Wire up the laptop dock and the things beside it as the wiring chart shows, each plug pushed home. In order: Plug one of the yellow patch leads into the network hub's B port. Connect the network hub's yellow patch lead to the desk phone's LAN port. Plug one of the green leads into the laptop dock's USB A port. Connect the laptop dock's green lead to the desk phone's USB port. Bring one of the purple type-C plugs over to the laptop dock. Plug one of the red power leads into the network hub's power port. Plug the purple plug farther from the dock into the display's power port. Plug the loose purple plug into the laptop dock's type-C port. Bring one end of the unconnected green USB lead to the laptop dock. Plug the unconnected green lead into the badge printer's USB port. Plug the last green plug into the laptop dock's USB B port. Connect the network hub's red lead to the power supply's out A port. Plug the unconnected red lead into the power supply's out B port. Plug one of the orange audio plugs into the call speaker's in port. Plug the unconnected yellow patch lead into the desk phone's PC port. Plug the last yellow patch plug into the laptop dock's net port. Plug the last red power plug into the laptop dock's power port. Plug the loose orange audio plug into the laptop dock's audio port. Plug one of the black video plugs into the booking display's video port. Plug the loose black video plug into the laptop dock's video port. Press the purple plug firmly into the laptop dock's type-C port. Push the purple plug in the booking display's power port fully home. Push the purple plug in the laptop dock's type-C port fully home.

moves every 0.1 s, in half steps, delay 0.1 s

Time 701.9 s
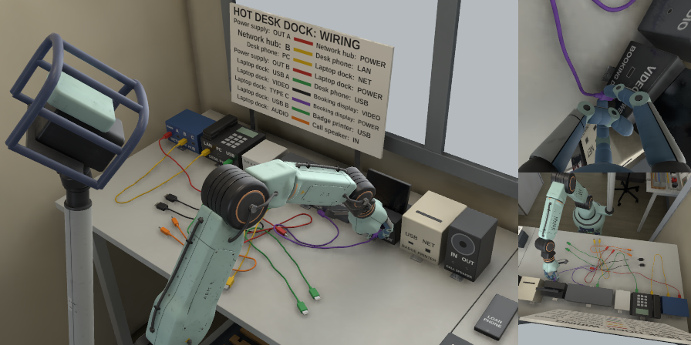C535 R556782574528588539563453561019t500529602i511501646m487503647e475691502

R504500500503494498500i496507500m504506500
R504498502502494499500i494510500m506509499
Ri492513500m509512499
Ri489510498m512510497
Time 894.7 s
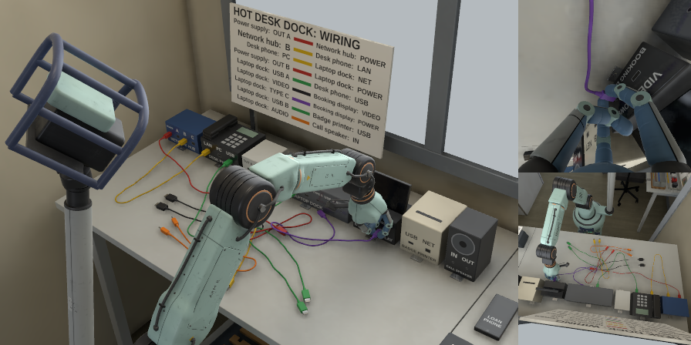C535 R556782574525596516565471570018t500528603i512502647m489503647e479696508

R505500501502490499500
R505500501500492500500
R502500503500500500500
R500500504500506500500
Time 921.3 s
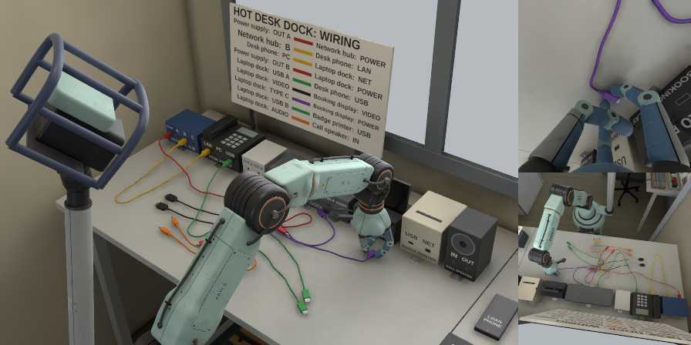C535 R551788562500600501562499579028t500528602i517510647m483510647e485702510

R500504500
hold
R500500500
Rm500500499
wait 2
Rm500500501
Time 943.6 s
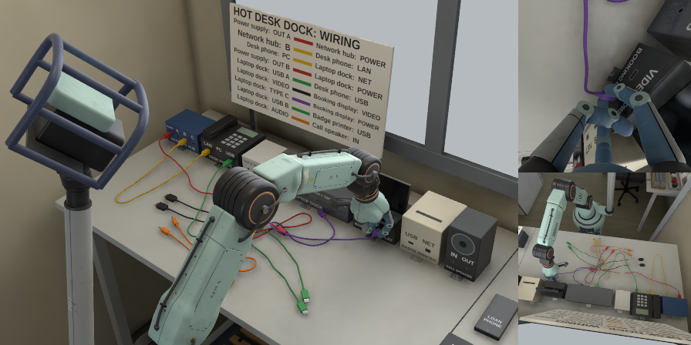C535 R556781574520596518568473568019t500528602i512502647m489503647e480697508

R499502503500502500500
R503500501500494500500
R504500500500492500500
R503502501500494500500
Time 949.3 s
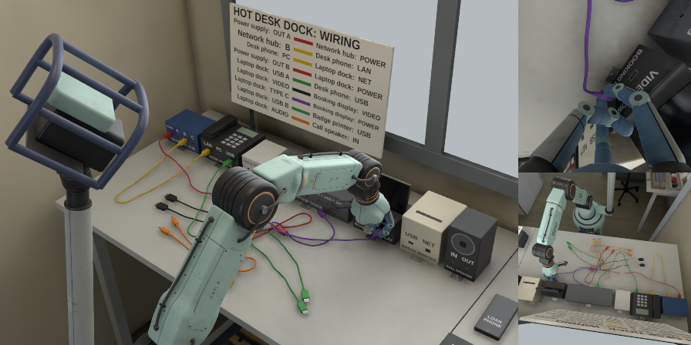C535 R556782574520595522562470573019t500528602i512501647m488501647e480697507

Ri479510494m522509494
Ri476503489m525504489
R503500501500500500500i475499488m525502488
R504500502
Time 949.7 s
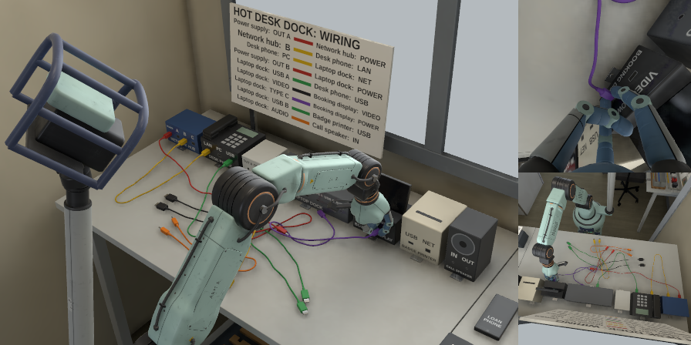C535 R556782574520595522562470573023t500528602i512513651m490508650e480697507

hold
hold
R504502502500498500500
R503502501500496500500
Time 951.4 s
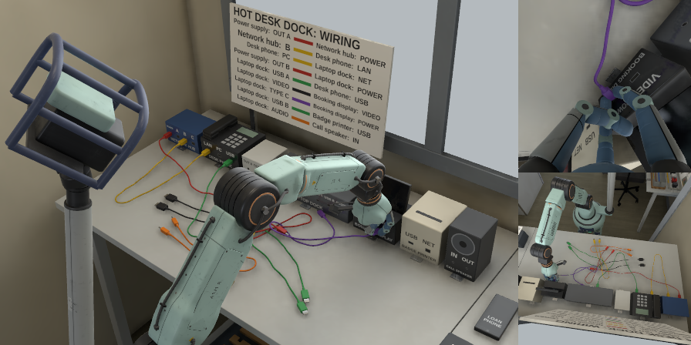C535 R556782574518596523555471578023t500528602i513515651m492507649e481697507

hold
hold
R502500499502502499500
R502500499502506499500
R502500499502508499500
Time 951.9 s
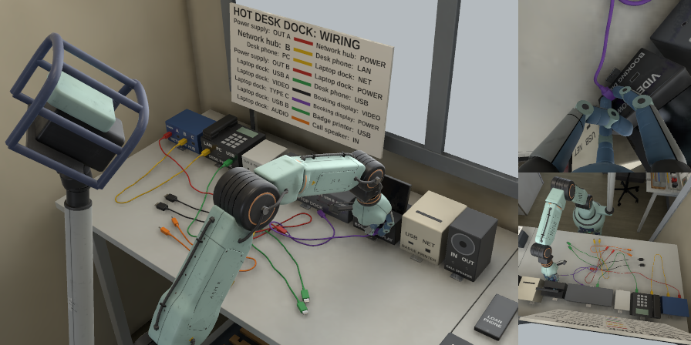C535 R556782574518595524556470577023t500528602i513515651m492507649e481697507

R501502502502506496500
R501500502502506496500
R503500501502508499500
R503500501502506499500
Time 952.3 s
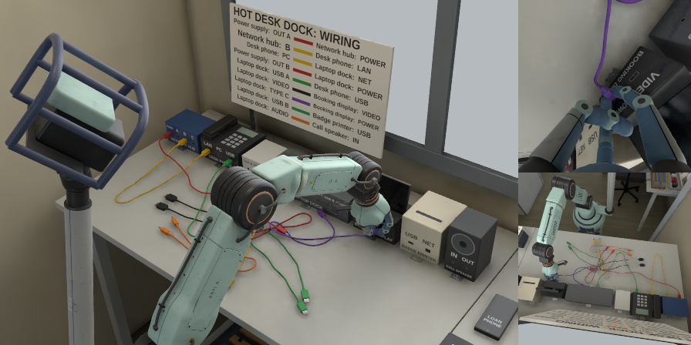C535 R556782574521595524559468574023t500528602i514515651m492508649e480696507

R503500501502506499500
R503500501501508497500
R503500501502508496500
R503500501503508498500
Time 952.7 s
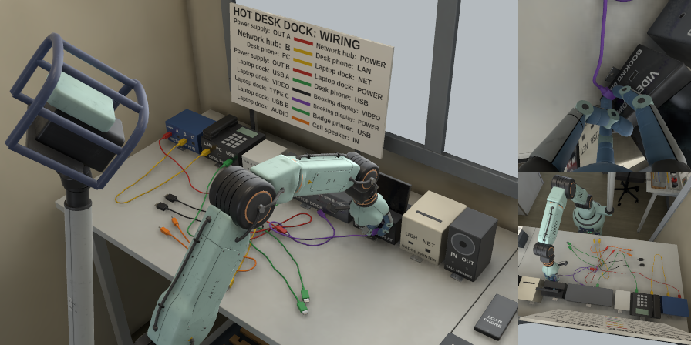C535 R556782574523594524562467571023t500528602i514514651m492508649e479695506

R503500501
R503500501502504499500
hold
hold
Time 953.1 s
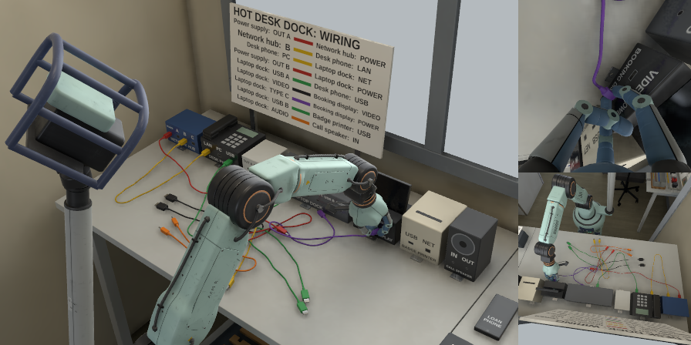C535 R556782574524594525564465569023t500528602i514514651m492508649e478695506

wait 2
R504500500499498498500
R505500501499496498500
R505500501500494500500
R504500500500494500500
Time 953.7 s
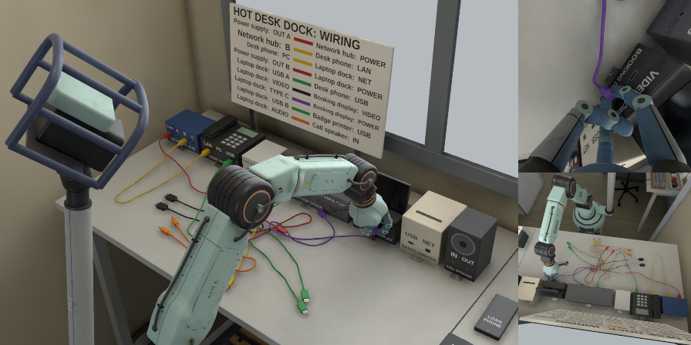C535 R556782574524594525563465570023t500528602i514514651m492507649e478695506

R504500500500494500500
R504500500500494500500
R507500500500494500500
R505500501502494499500
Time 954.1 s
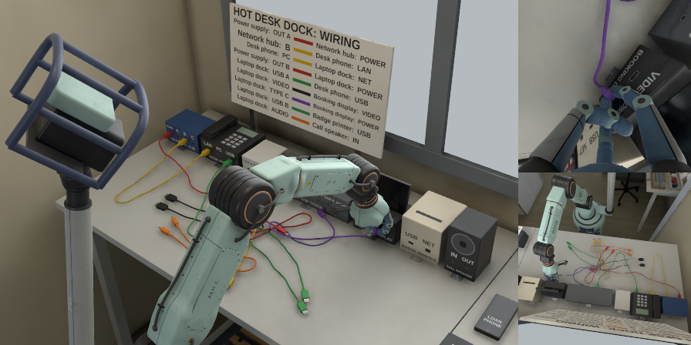C535 R556782574523594526559466573023t500528602i514514651m492507649e479695506

R504500500502494499500
R504500500500492500500
R505500501500492500500
R504500500500494500500
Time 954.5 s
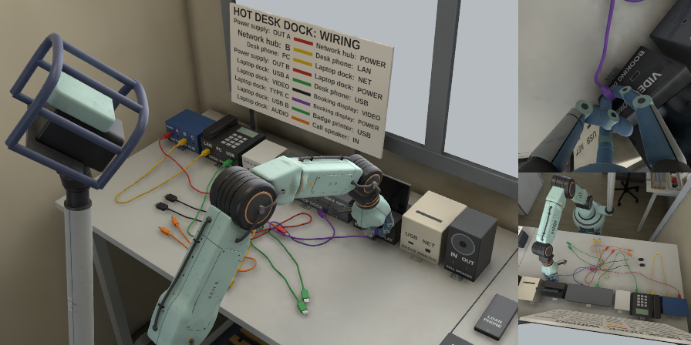C535 R557782574521594527555466576023t500528602i514515651m492507648e479695506

R504500500500494500500
R505500501500494500500
hold
R504500500
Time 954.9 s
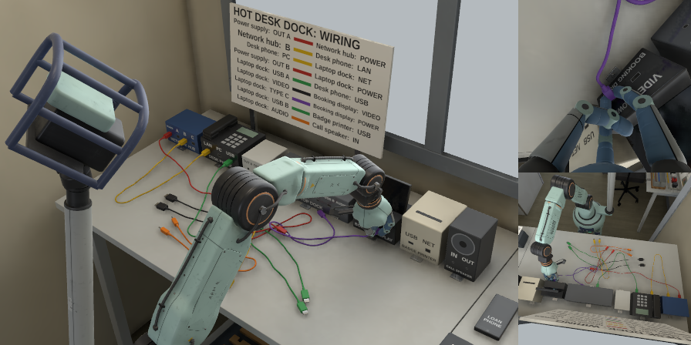C535 R557782574519594528551466579023t500528602i514515651m492506648e480696506

R504500500502500499500
hold
hold
hold
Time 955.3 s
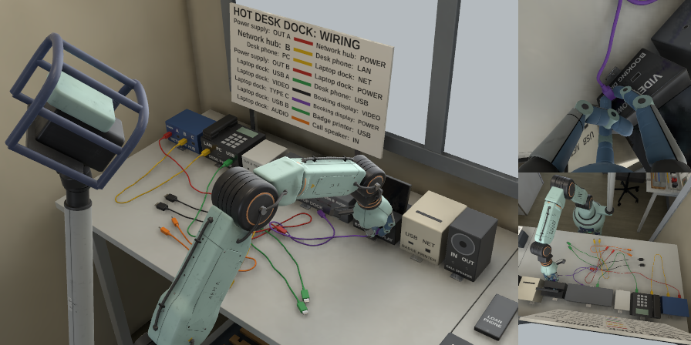C535 R557782574519594529550465579023t500528602i514515651m493506648e480696506

R502500499
hold
R502500499
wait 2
Ri495495496m501504499
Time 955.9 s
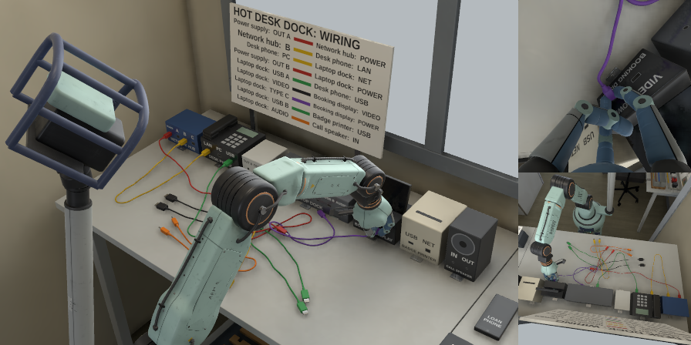C535 R557782574519594529550465579023t500528602i514516651m493507648e480695505

Ri519493498m489506499
Ri521488497
Ri521489496m489507499
Ri497499496m486511501
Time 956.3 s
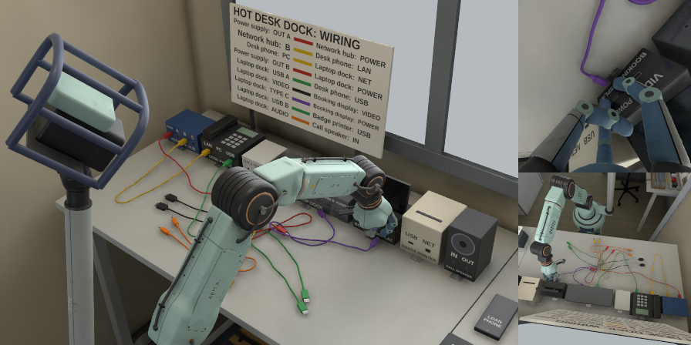C535 R557782574520594529550465579034t500528602i530505649m487508646e480695505

Ri486505498m485514504
R503500501i485506500m490515506
Ri491503500m500513504
Ri495501500m507511502
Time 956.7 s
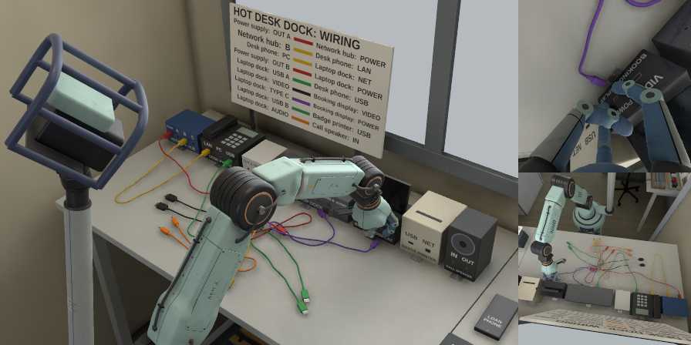C535 R556782573520594529551465579032t500528602i520509647m480511648e479695505

Rm511511501
Rm513510501
Rm510510500
Rm504509500
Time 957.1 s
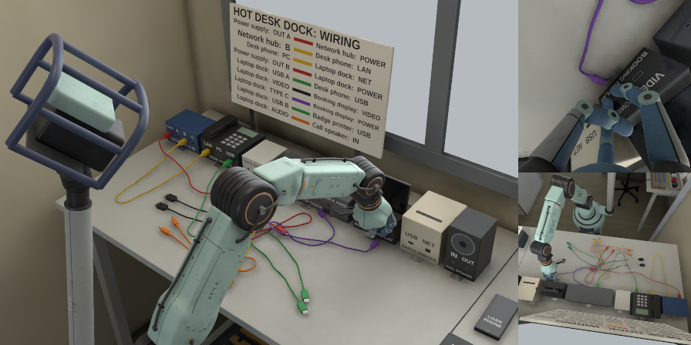C535 R557782573520594529551465579026t500528602i517510646m491513649e480695505

Rm494507500
Rm488504499
Rm485500499
Rm483498499
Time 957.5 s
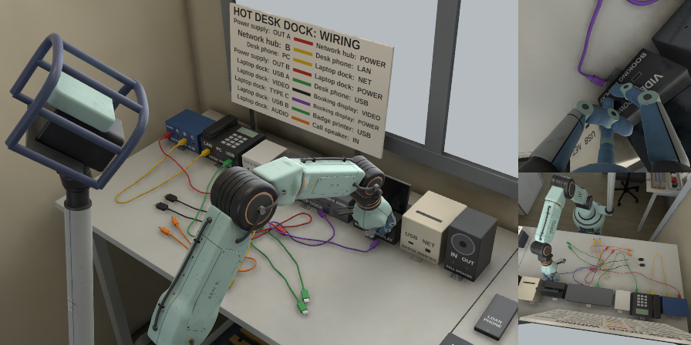C535 R557782573520594529551465579025t500528602i517509646m490510647e480695505

Rm481502501
R498500497m485506504
R495498491m496510505
R494498490m514510502
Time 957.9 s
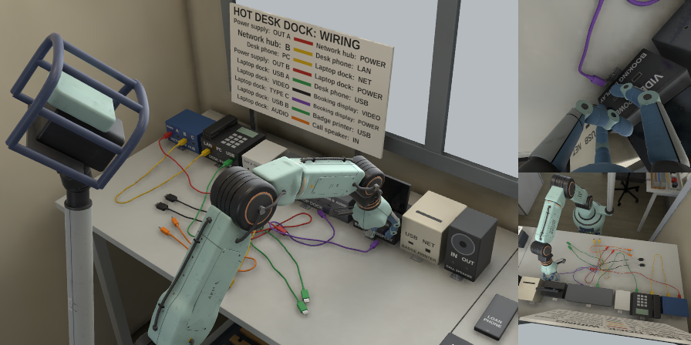C535 R556782573520594529550465579035t500528602i517509646m472510648e479695505

R491498489m521511500
Rm521510499
R496500498m506495498
Rm495489498
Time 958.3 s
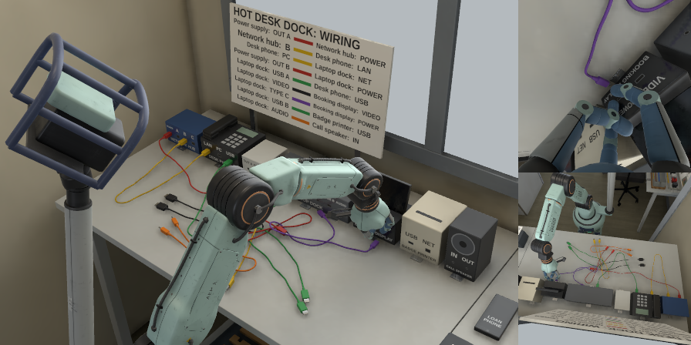C535 R555781571520594529550465579032t500528602i517509646m492524650e478693504

Rm490489498
Rm493494498
hold
hold
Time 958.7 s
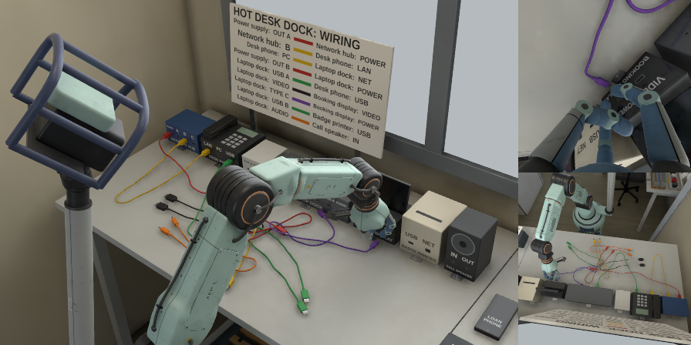C535 R555781571520594529550465579028t500528602i517509646m484510647e478693504

hold
hold
hold
hold
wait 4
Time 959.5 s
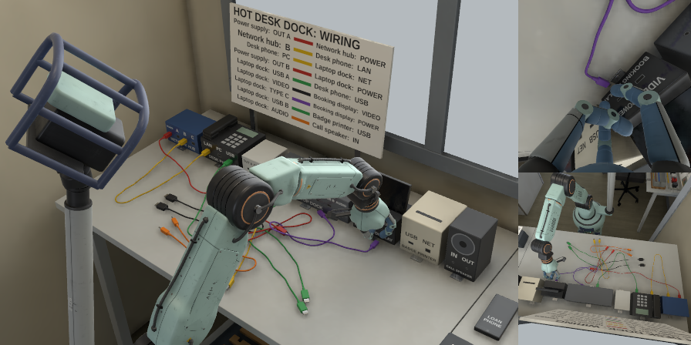C535 R555781571520594529550465579028t500528602i517509646m484510646e478693504

R499502498498500501500
R497504499497500502500
R495508499491504505500
R493510500486506508500
R494512501484506512500
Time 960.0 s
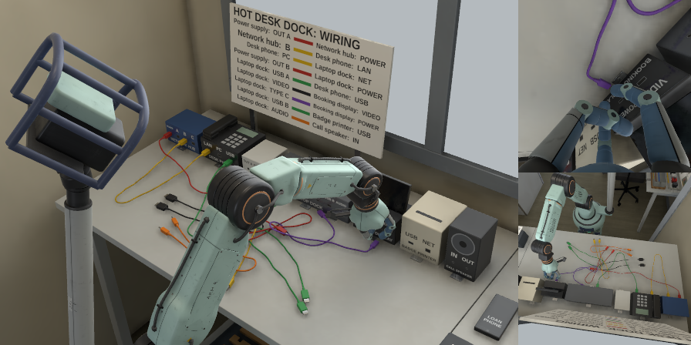C535 R554782571518595525552469580028t500528602i517509646m484510646e478694504

R497512502482508513500
R499512503480508514500
R499512503483508515500
R501514502485506514500
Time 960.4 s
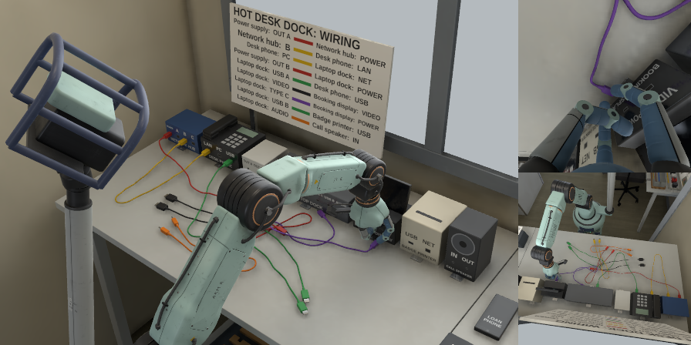C535 R553785571510599512558485580028t500528602i516510646m484509646e483700510

R502512503487504510500
R502510503
R498506501498502501500
hold
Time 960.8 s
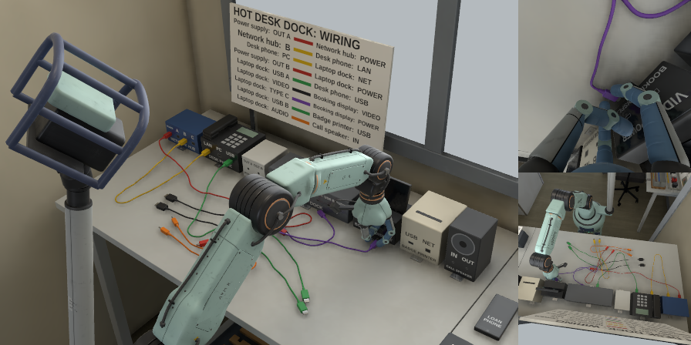C535 R553787571503600503562496578028t500528602i516510646m484510646e487706514

R500502500
hold
hold
hold
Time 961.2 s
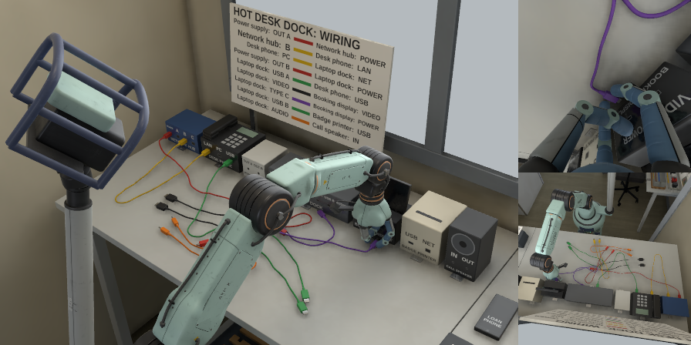C535 R553788571503600503562496578028t500528602i516510646m484510646e487706514

R501500502499500503500
R501502502
R500504500
R500504500
hold
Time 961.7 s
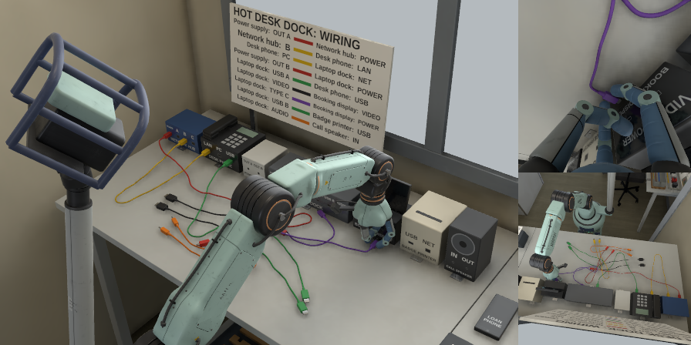C535 R553788571501600502562497578028t500528602i516510646m484510646e488707514

R500504500
hold
R500500500
hold
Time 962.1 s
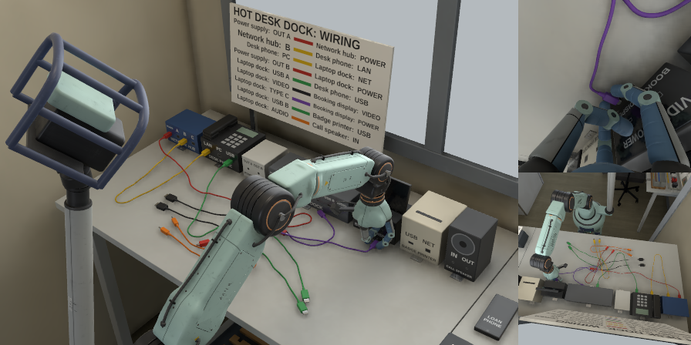C535 R553789571501600502562497578028t500528602i516510646m484510646e488707515

Ri501500501
hold
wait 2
R502500499
Ri502500500
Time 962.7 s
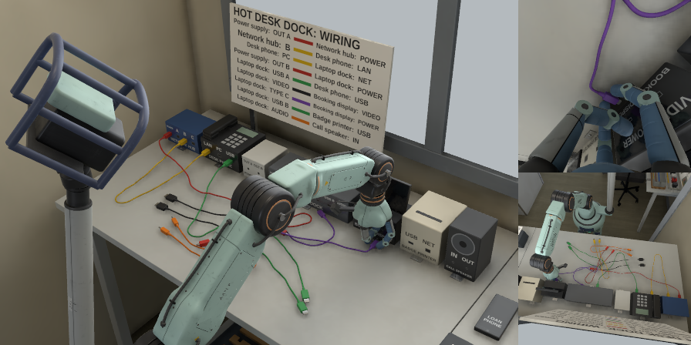C535 R553789571501600502562497578028t500528602i516509647m484510646e488707515

R502500499
Ri501501499
Ri499500499
Ri499500500
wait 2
Ri493496500m505497500
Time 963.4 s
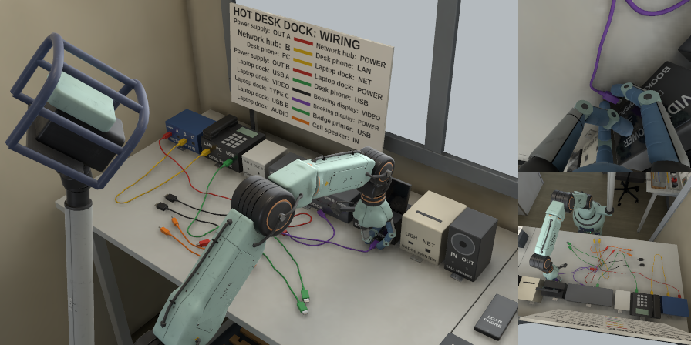C535 R553789571501600502562497578028t500528602i517509647m484510646e488708514

hold
hold
Ri495498500
Ri493498498m505498499
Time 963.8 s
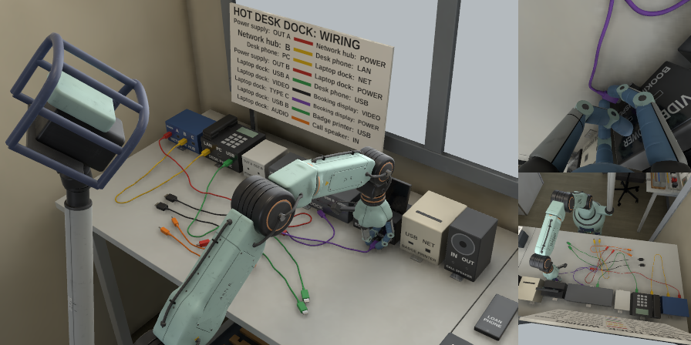C535 R553789571501600502562497578022t500528602i513506647m486507647e488708515

R500500500i492498498m506498499
Ri491498496m508498498
Ri490498496m510498497
Ri489499494m511499495
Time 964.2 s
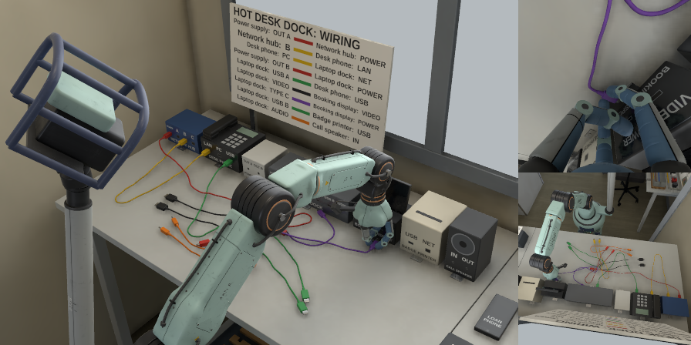C535 R553789571501600502562497578021t500528602i511505648m486507648e488708514

Ri489499493m512499493
Ri488500492m513499492
Rm514500492
hold
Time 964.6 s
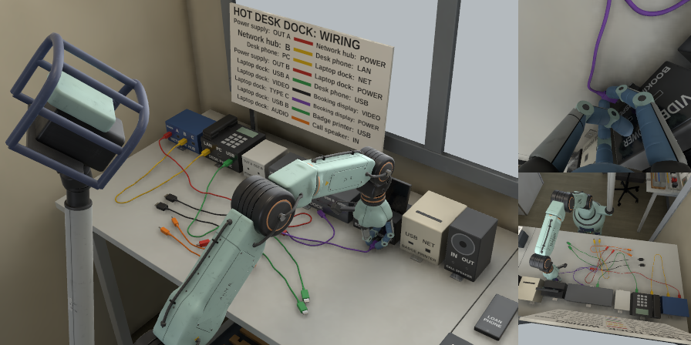C535 R553789571501600502562497578021t500528602i511505645m487507646e488708515

hold
R499496498
R495492496
R488488488
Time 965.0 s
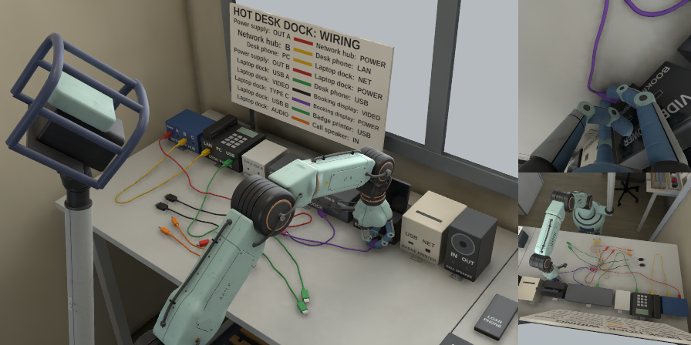C535 R553788571501600502562497578021t500528602i511506645m488508646e488707514

R484484484
R478482478500506500500
R474484476500510500500
R473486474500514500500
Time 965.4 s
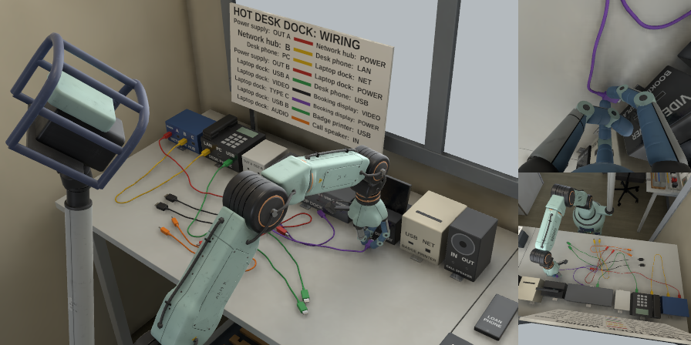C535 R549785567502600502565497576021t500528602i511506645m488508646e484702511

R473488474500518500500
R473490474500522500500
R473494474498522501500
R473496474499524503500
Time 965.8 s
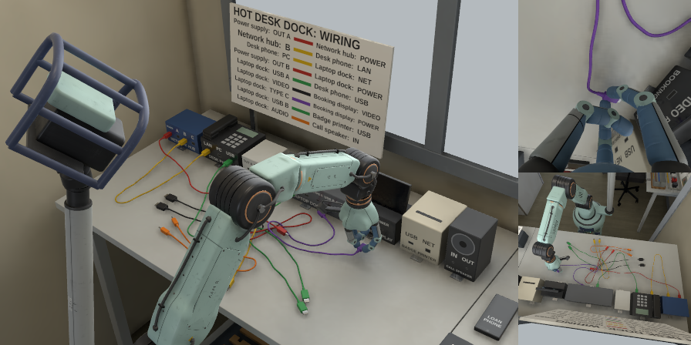C535 R543782561503600502575497566021t500528602i511506645m488508646e479695507

R473496474501526502500
R473496474500526500500
R473496474500526500500
R473498474500528500500
